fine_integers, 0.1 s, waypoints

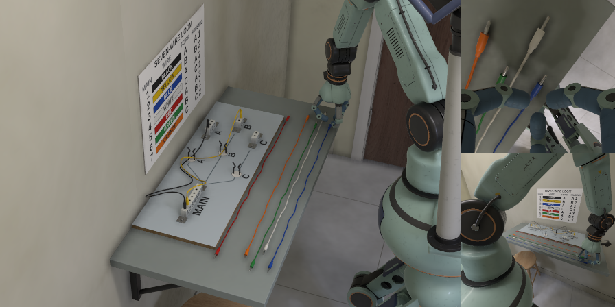R 284 -333 25, 0 1 -100, -100 -1 0, 20, tips 0 -18 133, 16 9 132, -15 9 133. Base. Camera -9 1444 1254, 26 -75 -61, -94 -34 2
28382,-33287,2482,-22282,22077,129,2015,0,-1817,13287,1599,861,13237,-1549,895,13297,0,0,0

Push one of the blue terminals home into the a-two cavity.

28405,-33285,422,-22392,21950,162,2085,0,-1840,13273,1553,924,13262,-1530,887,13297,3,-2,0
